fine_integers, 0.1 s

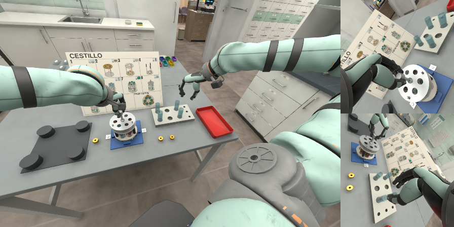R 396 -371 202, 0 0 -100, 94 35 0, 27, tips 13 20 104, 20 60 106, 5 60 105. L 501 -121 150, 0 0 -100, -77 64 0, 11, tips 13 -25 104, 20 -49 106, 5 -50 105. Base. Camera 140 -54 496, 52 -47 -71, -60 -80 9
39644,-37132,20183,-17887,-25806,-15,2739,1268,1966,10420,2027,5956,10577,505,5974,10499,50135,-12144,14985,13357,-28434,-52,1142,1280,-2549,10448,2004,-4945,10556,503,-4957,10536,0,0,0

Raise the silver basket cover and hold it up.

39744,-36956,20199,-17872,-25802,-8,3330,1268,1666,10420,2027,6256,10477,505,6274,10499,50108,-12139,15921,13355,-28432,-56,0,1299,-3252,10278,1918,-4547,10480,496,-4713,10427,-2,1,0
